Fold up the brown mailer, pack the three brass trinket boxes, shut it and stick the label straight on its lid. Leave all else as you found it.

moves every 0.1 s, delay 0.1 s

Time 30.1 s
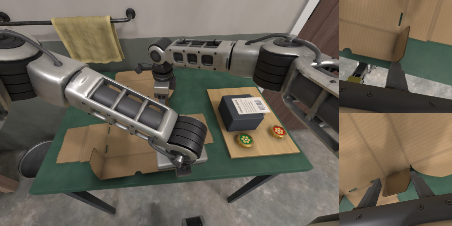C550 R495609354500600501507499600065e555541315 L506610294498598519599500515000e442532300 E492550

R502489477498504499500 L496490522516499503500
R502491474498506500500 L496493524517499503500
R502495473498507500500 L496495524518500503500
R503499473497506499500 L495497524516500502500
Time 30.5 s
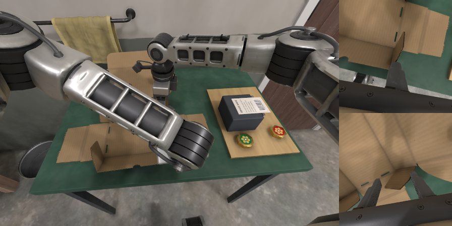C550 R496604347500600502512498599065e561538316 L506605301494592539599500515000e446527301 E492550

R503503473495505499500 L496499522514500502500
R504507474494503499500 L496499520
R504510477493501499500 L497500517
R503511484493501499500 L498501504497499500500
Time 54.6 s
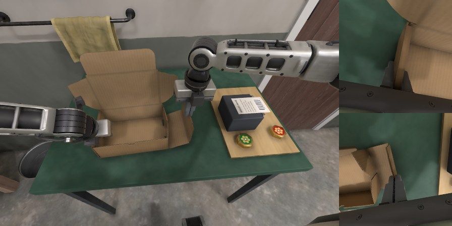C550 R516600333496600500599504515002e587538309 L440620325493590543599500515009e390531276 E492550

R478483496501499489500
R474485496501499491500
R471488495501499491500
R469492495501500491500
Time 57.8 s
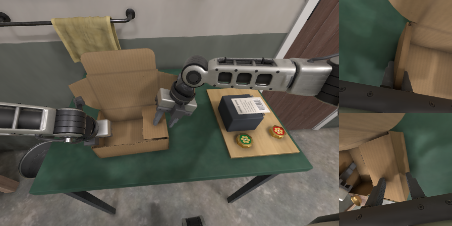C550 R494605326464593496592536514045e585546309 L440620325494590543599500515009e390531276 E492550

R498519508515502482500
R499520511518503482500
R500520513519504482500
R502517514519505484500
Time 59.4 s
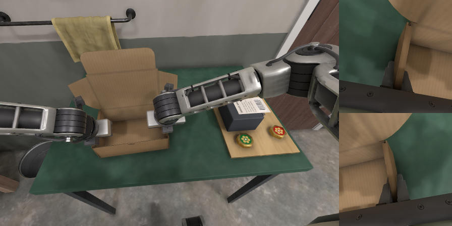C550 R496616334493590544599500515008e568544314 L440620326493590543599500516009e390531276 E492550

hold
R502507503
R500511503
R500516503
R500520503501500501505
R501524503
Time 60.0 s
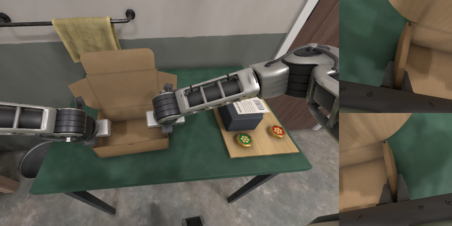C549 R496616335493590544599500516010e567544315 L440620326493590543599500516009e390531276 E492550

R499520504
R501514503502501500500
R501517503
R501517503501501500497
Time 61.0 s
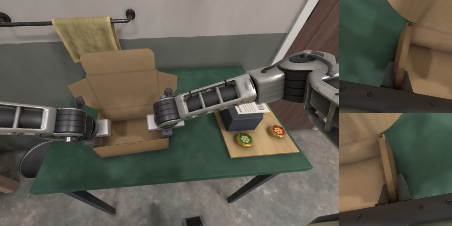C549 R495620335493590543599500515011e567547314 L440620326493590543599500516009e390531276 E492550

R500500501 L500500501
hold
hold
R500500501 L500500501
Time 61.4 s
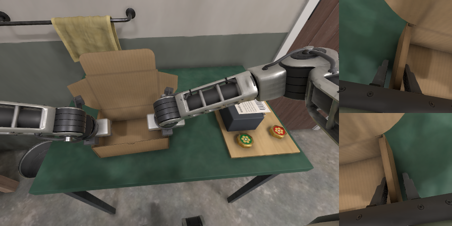C550 R496619334493590543599500515032e567546314 L440620325493590543599500516032e390530276 E492550

R500490500497500500500 L500490500496500499500
R500477499492500499500 L500477500492500499500
R501461497488500498500 L501462499489500498500
R502453495485500497540 L500454496486499497492
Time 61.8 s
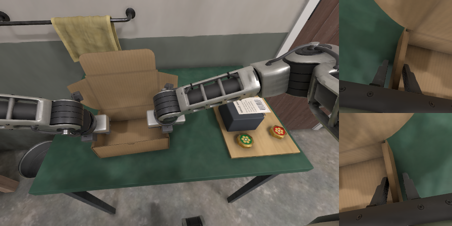C550 R496615334494592538599500515032e568543314 L440615325494592538599500516032e390526275 E492550

R508456494484501498540 L497456495485494495500
R518466494484502498540e516481498 L494463494485487492500
R534481492486503498540e527487494 L490474494487476489500
R547493490488504498540e539495488 L485482493489467487500e487499482
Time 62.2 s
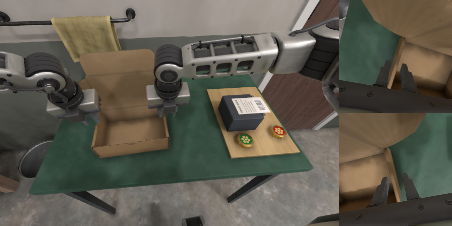C550 R500597331497599517599500514032e572533314 L439597323499598517597497525024e388516271 E492550

R553499489491505499520e545499483 L483488492489462485500e485501479
R553500489493505499500 L482489493489460485500
R553501488495504499500 L481491494489460485500
R552499489497504500500 L482490495490460485500
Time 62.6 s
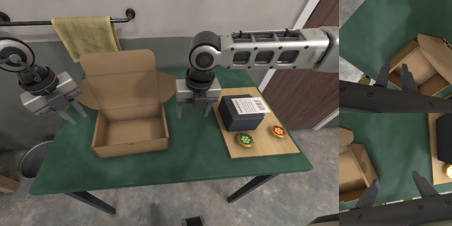C550 R521595327500600503600500507073e591531307 L432590320515599504567487573024e382517262 E492550

R552499489499504500500 L485489495488460486500
R552499488500504499500 L488488497485461486500
R553499489500504499500 L491487500483463486500e497501493
R552499489500504500500 L494487501480465486500e499499497
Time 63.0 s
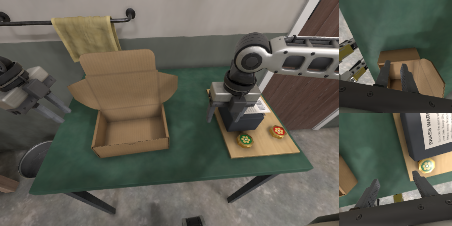C550 R544594322500600500600500501073e610531293 L425585318535594501512494599024e377520253 E492550

R546505490499504500500 L497485503478466486500
R537512492499503499500 L499485504477466485500
R522520496 L501485505476467485500
R508524498 L501485506475468484500
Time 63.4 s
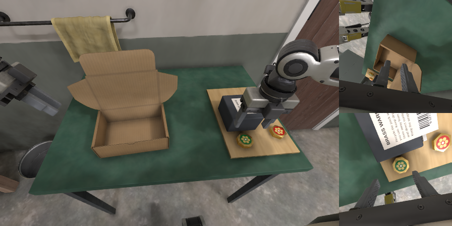C550 R564596318500600500600500496073e622531276 L423578319555583496463528588024e376520252 E492550

R501517500 L502484508474468484500
L502484508474468484500e500499500
Re500497500 L502484508473470485500e500498499
L502485509471472486500
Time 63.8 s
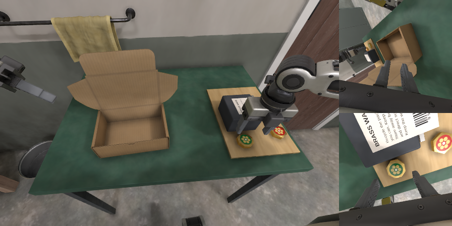C550 R566603317500600500600500495073e622533275 L424571322575566499441567545024e377521252 E492550

L504488509469475486500
L505490509467478486500
L506490510465481485500
L507491511464483485500
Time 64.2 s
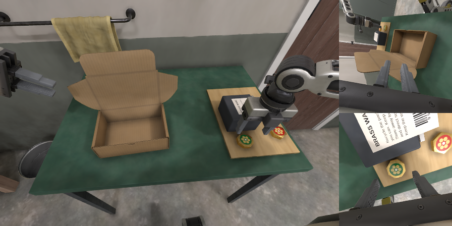C550 R566603317500600500600500495073e622532275 L426566326587549504451586487024e377522254 E492550

L508493512462485485500e509503520
L508493512461487484500e510504520
L508493512461488483500e508509515
L508493512461488483500e505514512
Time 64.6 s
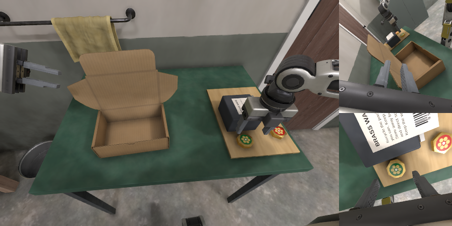C550 R566603317500600500600500495073e622532275 L429562331596529502480571433024e381523262 E492550

L507492513461488483500
L507493514462489484500
L506494512468490486500
L504496509476493490500
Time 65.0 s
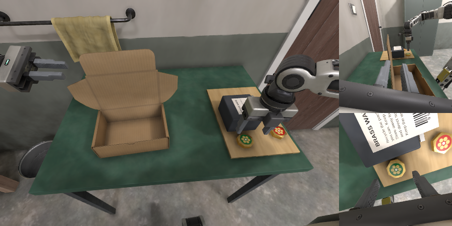C550 R566603317500600500600500495073e622532275 L432559337599507509507523403024e383528266 E492550

L502498505487496494500
hold
hold
hold
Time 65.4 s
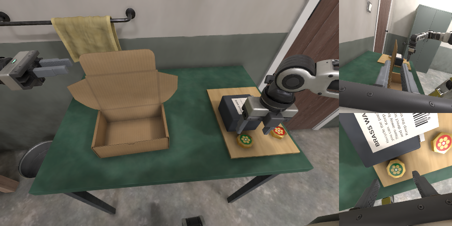C550 R566603317500600500600500495073e622532275 L433558340599499515515499401024e382529265 E492550

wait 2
L499500498
hold
L500500499
hold
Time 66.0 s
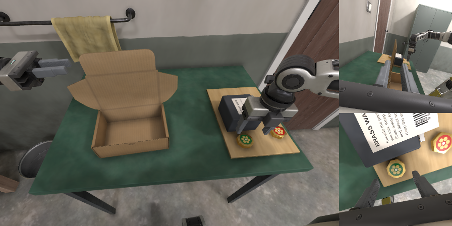C550 R566603317500600500600500495073e622532275 L433558339599500515515500401024e382529265 E492550

hold
R501511500
R502522501
R502529501
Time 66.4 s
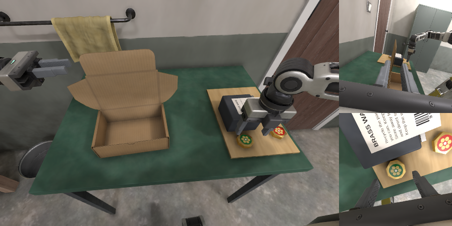C550 R566606317500600500600500495073e622533275 L433558339599500515515500401024e382529265 E492550

R501529500
R500524500
R500517500
R500508500
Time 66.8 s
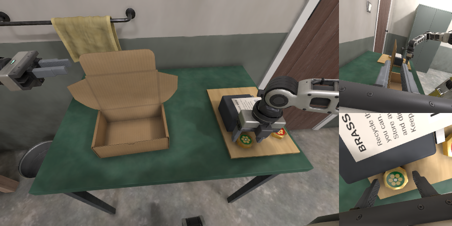C550 R567617318500600500600500496073e621536278 L433558339599500515515500401024e382529265 E492550

hold
R500500500
R500500500500500500460
hold
hold
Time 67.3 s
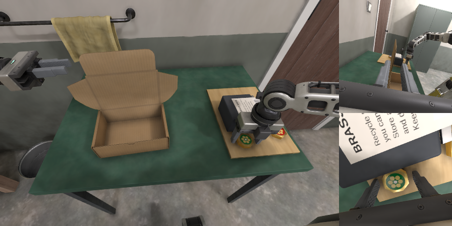C550 R567618317500600500600500496067e620537278 L433558339599500515515500401024e382529265 E492550

hold
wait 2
R500488500
R500474500
R499460500
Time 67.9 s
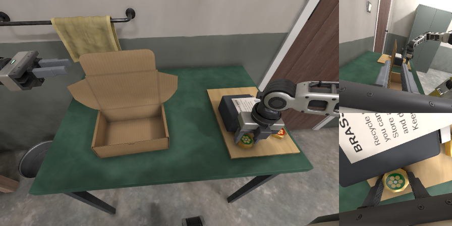C550 R567617317500600500600500495054e621536277 L433558339599500515515500401024e382529265 E492550

R497454501
R487460502500499500500e498488506
R476472504500497500500
R463485507500495500500
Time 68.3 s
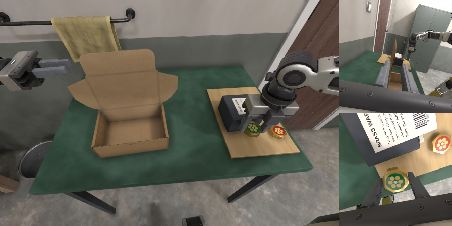C550 R564599318500600500600500496054e622532276 L433558339599500515515500401024e382529265 E492550

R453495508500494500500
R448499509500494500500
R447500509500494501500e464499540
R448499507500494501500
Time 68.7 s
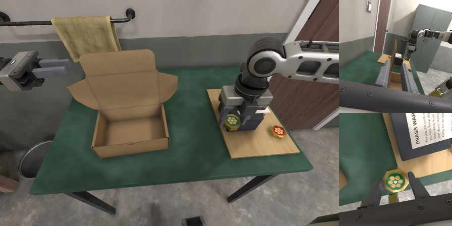C550 R545596321501600500600499504054e611532292 L433558339599500515515500401024e382529265 E492550

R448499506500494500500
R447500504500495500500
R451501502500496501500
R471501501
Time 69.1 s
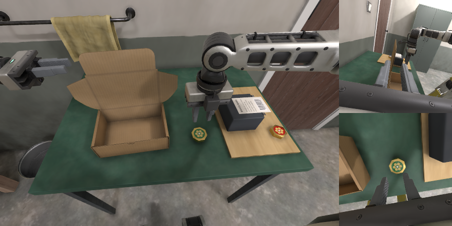C550 R523595324501600499599499513033e592531307 L433557339599500515515500401024e382528265 E492550

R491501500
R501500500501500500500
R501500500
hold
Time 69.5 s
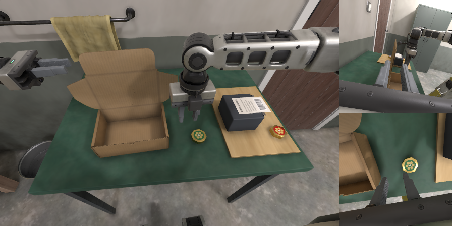C550 R515595324500600500599500514033e585532310 L433557339599500515515500401024e382529265 E492550

R500500500500500500540
R506505499500499500500
R514511499500498500500
R522520499500496500500
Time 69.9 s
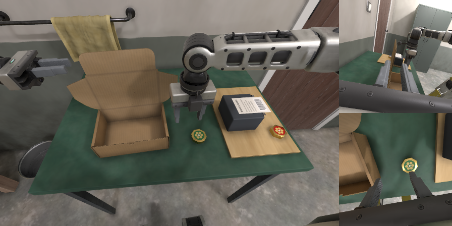C550 R516596324500600500599500515073e586532310 L433557339599500515515500401024e382529265 E492550

R526526499500496500500
R522532498500497500500
R513535499500498500500
R505533500
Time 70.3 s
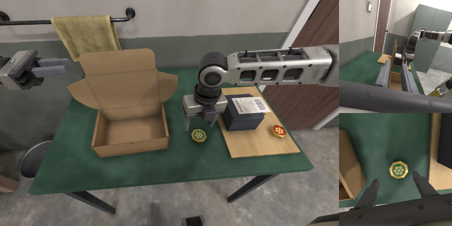C550 R525606323500600500598500520073e594537305 L433557339599500515515500401024e382529265 E492550

R501527500
R500520500
R500514500
R500507500e499499501
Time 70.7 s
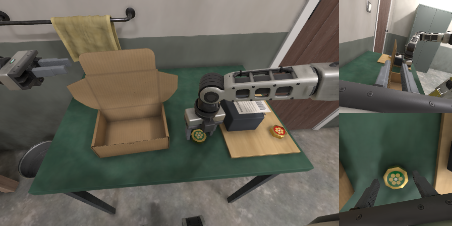C550 R527619323500600500598500521073e593543305 L433557339599500515515500401024e382529265 E492550

hold
hold
R500500500500500500460
hold
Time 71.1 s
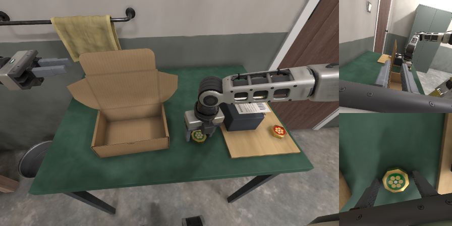C550 R527620323500600500598500521073e593543305 L433557339599500515515500401024e382529265 E492550

hold
hold
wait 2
R500488500
R500474500
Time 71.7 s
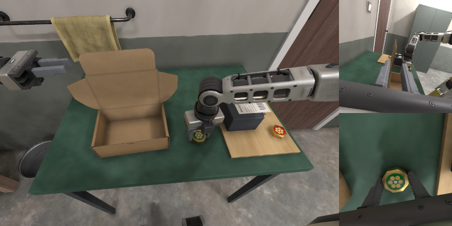C550 R527620323500600500598500521054e593543305 L433557339599500515515500401024e382529265 E492550

R500460501
R499453500
R494454501499501500500
R486463503499502500500
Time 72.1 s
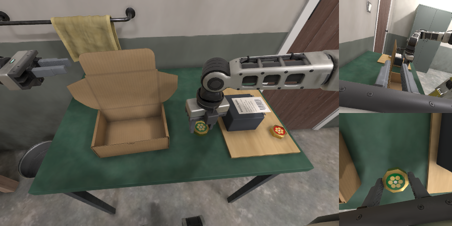C550 R527605323500600500598500521054e595536305 L433557339599500515515500401024e382529265 E492550

R470479503500503500500e474490515
R456493501500504500500e460496520
R450500499e455501519
R449501496e453502516
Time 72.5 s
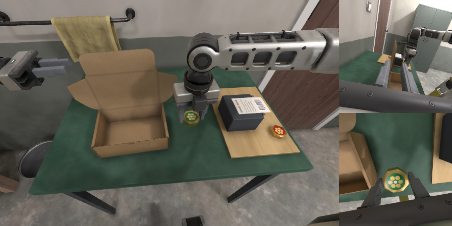C550 R515595324500600500599500517054e585532310 L433558339599500515515500401024e382529265 E492550

R449501494e453503512
R449502493e451502509
R448501493
R449502493
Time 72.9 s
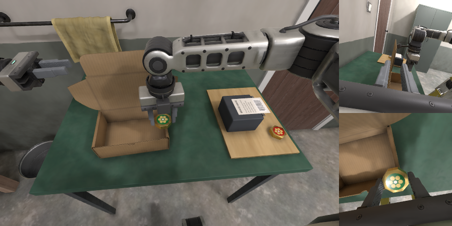C550 R493596322500600500599500516054e564533316 L433558339599500515515500401024e382529265 E492550

R449500494
R450502494
R455508495
R464516495
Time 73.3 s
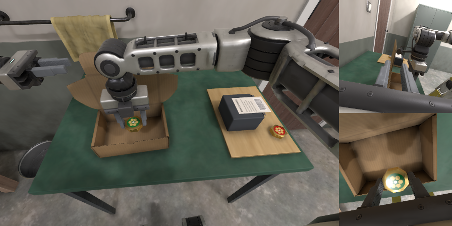C550 R471596319501600499599500516054e542535315 L433557339599500515515500401024e382528265 E492550

R478529497
R490540499e487519493
R497541501e494520494
R499535500e496517495
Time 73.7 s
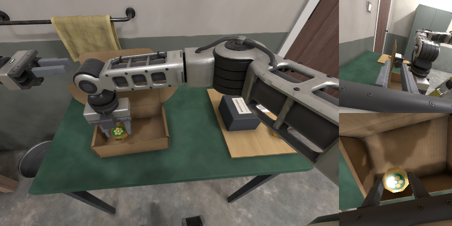C550 R460608317500600500599500516054e531541311 L433557339599500515515500401024e382529265 E492550

R500525500
R501515501501501500511
R501506500
R500501500500500500500
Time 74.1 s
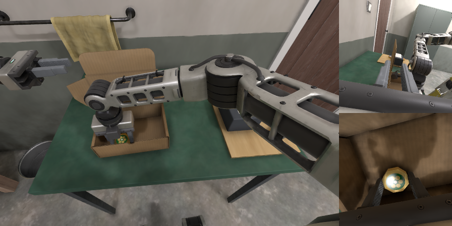C550 R460620317500600500599500516063e529547309 L433557339599500515515500401024e382529265 E492550

R500500500
hold
hold
hold
R500487500
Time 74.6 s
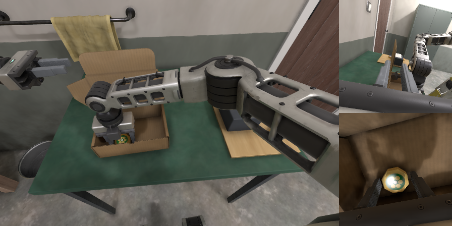C550 R460620317500600500599500516065e529547309 L433557339599500515515500401024e382529265 E492550

R500473500
R500459500
R502452501500500500508e506472507
R509455501
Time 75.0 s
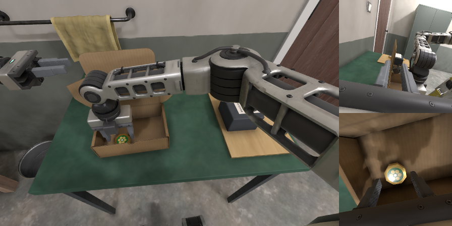C550 R460610317500600500599500516065e530542311 L433557339599500515515500401024e382529265 E492550

R519465502
R533480504499501500500
R545492506
R552499507500501500500
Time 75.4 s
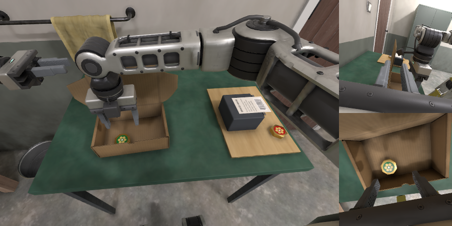C550 R468594318500600500599500515073e540533315 L433557339599500515515500401024e382528265 E492550

R554501507500501499500
R554502507500502499500e550495499
R554502507
R554500507500501500500
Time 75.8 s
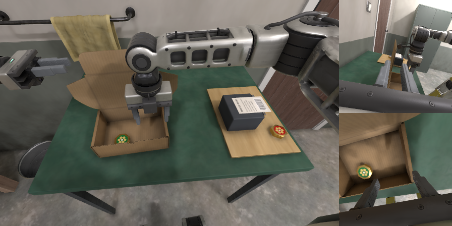C550 R491593321500600500599500513073e562532316 L433557339599500515515500401024e382528265 E492550

R554500507500501500500
R554501506
R554501505501501499500e547495479
R554501504502502499500
